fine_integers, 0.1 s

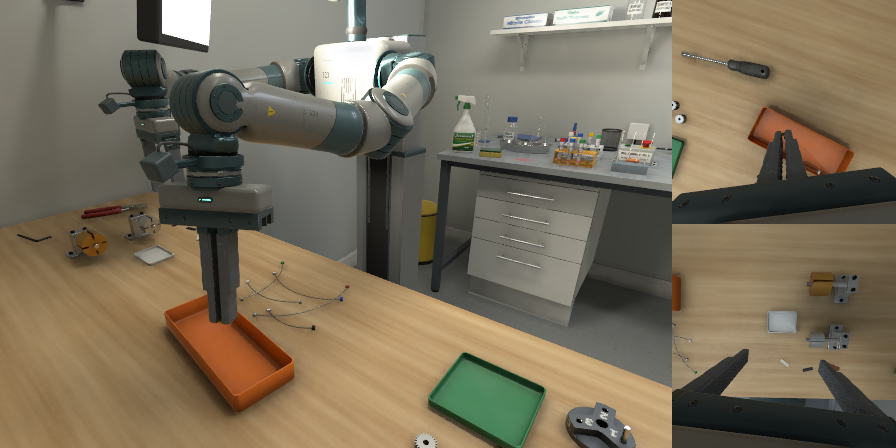R 703 40 137, 0 0 -100, 0 -100 0, 128. L 814 502 100, 13 9 -99, 57 -82 0, 6. Camera 986 915 392, -62 -69 -38, -74 68 -2
70305,4008,13693,31392,3,-34,12800,81359,50193,10022,-29453,-9230,-2284,601

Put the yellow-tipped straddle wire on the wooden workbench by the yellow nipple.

70297,3991,13703,31399,2,-14,12800,81168,50373,10056,-29504,-9104,-2263,340
